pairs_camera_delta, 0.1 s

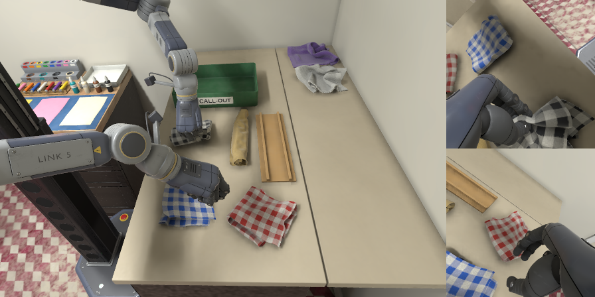R -41 105 636, 6 64 77, 100 -6 -3, 32, tips 15 23 125, 24 70 126, 6 70 125, -10 41 66, -22 40 59. L -110 -45 894, 8 43 90, 2 -90 43, 0, tips 14 -35 124, 24 -49 125, 3 -47 125, -10 -43 56, -22 -42 51. Base. Camera 641, -7 -72 -70

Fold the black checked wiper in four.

R: position x=+0 y=+0 z=+0 grip=-1 thumb thumb_x=+0 thumb_y=-1 thumb_z=-1 index index_x=+0 index_y=+0 index_z=+0 middle middle_x=+0 middle_y=+1 middle_z=+0 ring ring_x=+0 ring_y=+0 ring_z=+0 little little_x=+0 little_y=+0 little_z=+0 | L: position x=+1 y=+9 z=-2 rotation rx=+1.6 ry=+0.0 rz=-0.2 thumb thumb_x=+3 thumb_y=-19 thumb_z=-7 index index_x=-3 index_y=+8 index_z=-3 middle middle_x=+2 middle_y=+9 middle_z=-5 ring ring_x=+0 ring_y=+0 ring_z=+0 little little_x=+1 little_y=+1 little_z=+0
